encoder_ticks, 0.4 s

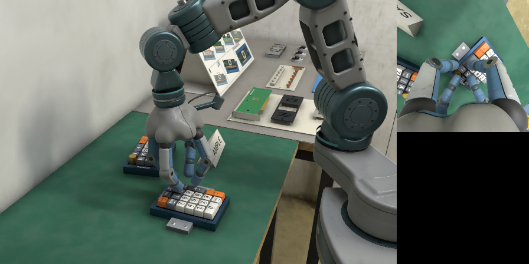R joints 73 -80 17 105 -11 66 -53, 438 -87 54, -15 6 -99, 35 94 0, 34, tips 0 -26 158, 26 0 157, 0 26 157, -19 0 153. Torso joints 528. Base. Camera 405 638 530, 0 -89 -46, -100 -1 1
2880,1142,2240,3238,1924,2801,1442,34,0,-26,158,26,0,157,0,26,157,-19,0,153,528,0,0,2048

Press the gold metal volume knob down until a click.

2880,1144,2251,3241,1925,2794,1439,34,0,-27,158,27,0,157,0,26,158,-32,0,160,527,0,0,2048
